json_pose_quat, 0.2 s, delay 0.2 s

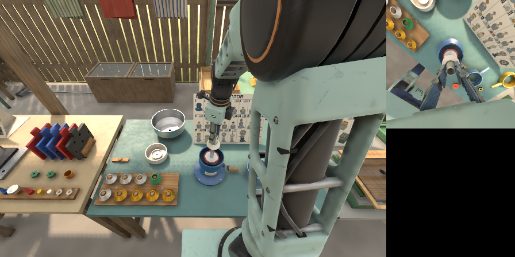R 420 49 270, 0 0 -100, 87 -49 0, 24. Base. Camera 0 135 766, 69 0 -73, 0 -100 0
{"arm": {"position": [0.420, 0.049, 0.270], "rotation": [0.001, 0.862, 0.507, 0.002], "gripper": 0.024}, "base": [0.000, 0.000, 0.000]}

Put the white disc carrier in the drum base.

{"arm": {"position": [0.420, 0.049, 0.258], "rotation": [0.000, 0.862, 0.507, 0.002], "gripper": 0.015}}
